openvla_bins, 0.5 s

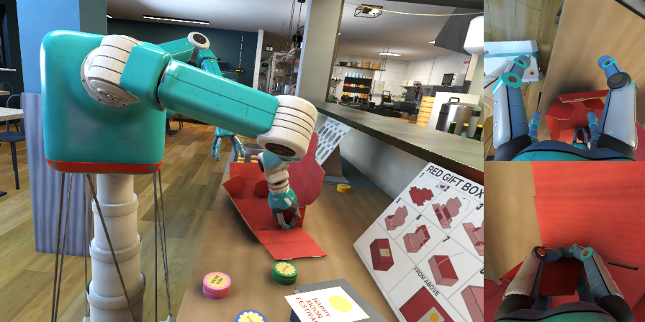R 141 194 902, 26 90 35, -85 4 53, 1, tips 0 -7 121, 7 0 121, 0 7 122, -7 0 122. L -58 -26 1192, 8 98 20, 48 -22 85, 124, tips 0 69 123, 69 0 123, 0 -69 123, -68 0 123. Base. Camera 1180, 10 -96 -26

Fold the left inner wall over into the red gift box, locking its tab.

128 128 128 128 128 128 0 128 128 128 128 128 128 128 128 128 128 128 128 100 179 144 101 129 124 252 128 128 128 128 128 128 128 128 128 128 128 128 128 128 128
